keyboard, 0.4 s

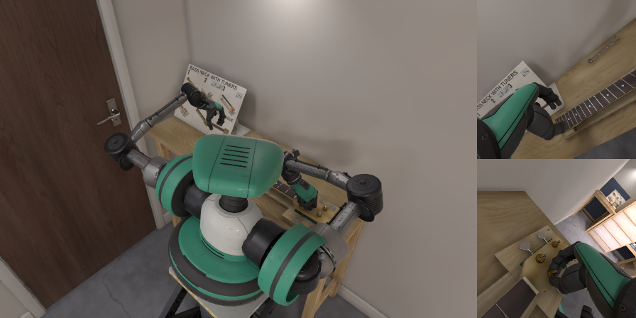R 258 968 846, -1 100 0, 90 1 -44, 9, tips 14 33 124, 25 58 125, 6 57 125, -10 43 56, -22 42 51. L -101 810 1164, -1 100 -1, -68 -1 -73, 33, tips 15 -23 124, 23 -71 125, 6 -71 125, -10 -40 66, -21 -39 60. Base. Camera 1890, 0 65 76, 100 0 0

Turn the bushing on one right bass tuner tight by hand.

R> a1 f1 e15 x9 thumb 1 0 0
